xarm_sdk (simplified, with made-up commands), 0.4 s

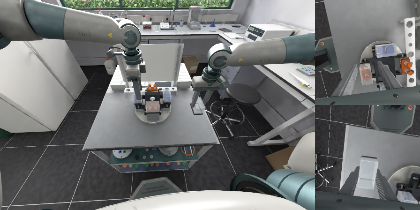R 482 -285 174, 1 0 -100, 8 100 0, 45. L 549 24 237, 0 0 -100, 100 -9 0, 60. Base. Camera 133 -13 600, 66 -9 -75, -14 -99 0
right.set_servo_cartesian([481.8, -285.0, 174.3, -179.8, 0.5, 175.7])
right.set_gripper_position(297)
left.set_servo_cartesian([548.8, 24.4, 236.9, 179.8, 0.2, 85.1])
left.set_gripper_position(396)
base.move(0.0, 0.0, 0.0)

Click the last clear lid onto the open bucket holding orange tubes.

right.set_servo_cartesian([525.4, -241.9, 223.9, -179.7, -0.2, 194.4])
right.set_gripper_position(231)
left.set_servo_cartesian([586.4, 135.9, 253.3, 180.1, -0.1, 85.1])
base.move(0.1, 0.1, 0.0)
